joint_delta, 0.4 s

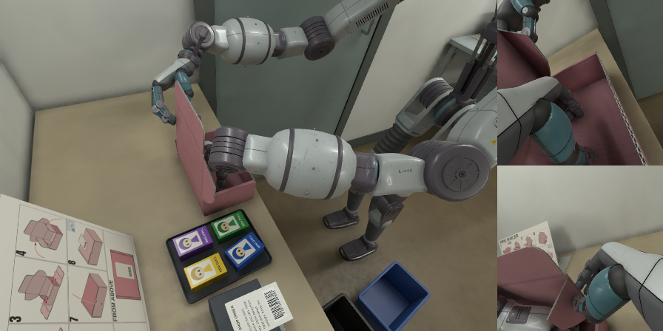R joints 51 17 -19 67 69 -57 17, 870 -74 969, -8 81 -59, 100 8 -3, 10, tips 21 46 150, 29 76 153, 6 77 153. L joints 57 16 -42 60 66 -65 -49, 808 43 823, 1 0 -100, -38 92 -1, 60, tips 21 -16 153, 29 -95 155, 6 -97 154. Torso joints 551. Base. Camera 892 565 1474, -24 -62 -75, -96 28 7

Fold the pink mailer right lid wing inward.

R502515513492519486481522t500487502i500511501m500508502 L496497502492502510490498t501497500i500498500m500500500 T499 B500500500
